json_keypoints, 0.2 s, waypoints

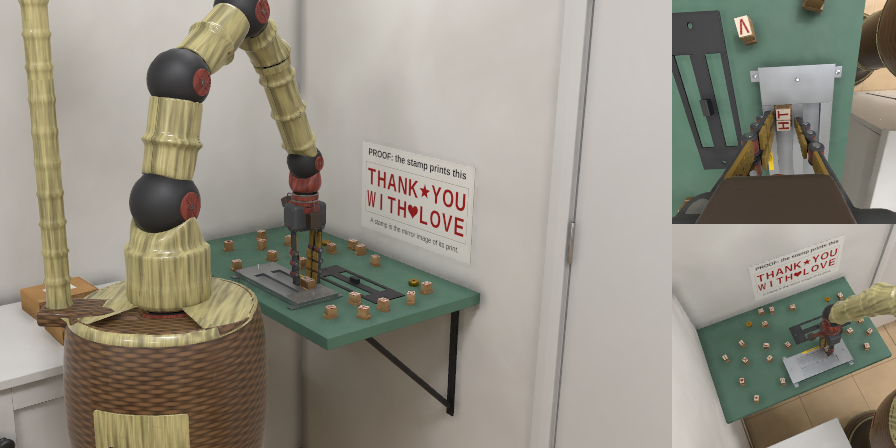R 465 -212 41, 0 0 -100, -65 76 1, 34. Camera -1448 -416 723, 96 7 -28, 7 -100 1
{"arm": {"points": [465.7, -212.4, 161.4, 482.9, -232.4, 41.3, 447.6, -191.3, 41.5]}}

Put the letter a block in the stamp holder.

{"arm": {"points": [462.1, -216.6, 183.1, 478.6, -237.0, 62.9, 444.6, -194.9, 63.2]}}
